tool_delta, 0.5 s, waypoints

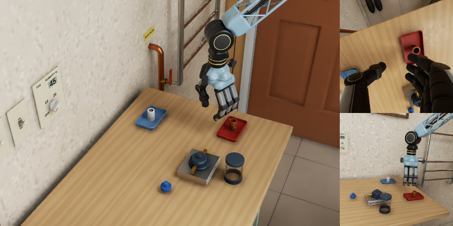R 152 989 1329, 0 100 0, 70 0 -72, 54, tips 0 -40 176, 30 37 178, 0 37 179, -30 37 178. Camera 1083, 0 61 79, 100 0 0

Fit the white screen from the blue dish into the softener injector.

R384326512500500500501t500500500i500500500m500501500r500500500
